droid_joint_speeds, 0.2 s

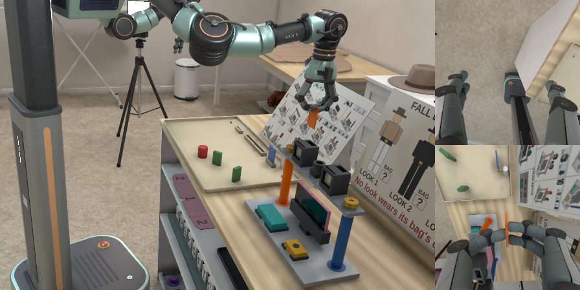R joints 20 57 74 53 -101 6, 459 -605 246, 0 0 -100, 95 -32 0, 0, tips 0 -9 128, 12 7 130, -12 7 130. L joints 32 -8 83 -7 -115 91, 567 183 218, 0 0 -100, 0 -100 0, 126, tips 0 75 145, 12 -74 147, -12 -74 147. Torso joints 846. Base. Camera -475 -1344 643, 58 71 -41, 79 -60 8

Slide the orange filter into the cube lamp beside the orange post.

[0.33, 0.28, -0.71, 0.04, 0.02, -0.66, 1.00, 0.000, 0.000, 0.000, 0.000, 0.000, 0.000, 0.000, 0.000, 0.000, 0.00, 0.00, -0.01, 0.00, 0.00, 0.00, 0.00, 0.000, 0.000, 0.000, 0.000, 0.000, 0.000, 0.000, 0.000, 0.000, 0.000, 0.000, 0.000, 0.00]
